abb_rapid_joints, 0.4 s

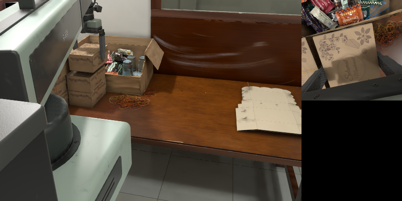R joints -19 311 0 -90 21, 836 266 202, 0 0 -100, -4 -100 0, 106. Torso joints 378. Camera -237 -256 592, 86 21 -46, 24 -97 0
MoveAbsJ [-18.7,310.8,0.1,-90.2,20.7], vmax, fine, tool0;
g_MoveTo 106.2;
Set_torso [378.1];

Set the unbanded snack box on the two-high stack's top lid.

MoveAbsJ [-18.7,310.9,0.1,-90.2,20.7], vmax, fine, tool0;
g_MoveTo 102.7;
Set_torso [361.8];
